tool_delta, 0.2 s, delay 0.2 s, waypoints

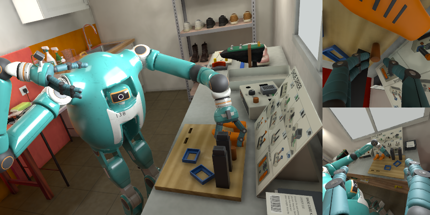R -312 199 731, 91 37 16, 3 34 -94, 126, tips 0 -75 146, 12 74 147, -12 74 147. L 157 559 721, 4 91 -42, 99 0 11, 31, tips 0 24 145, 12 -24 146, -12 -24 146. Base. Camera 644, -9 44 89, 98 20 0

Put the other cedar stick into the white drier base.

R500500500 L503500509500500501499t500501500i500499500m500498500 B500500500
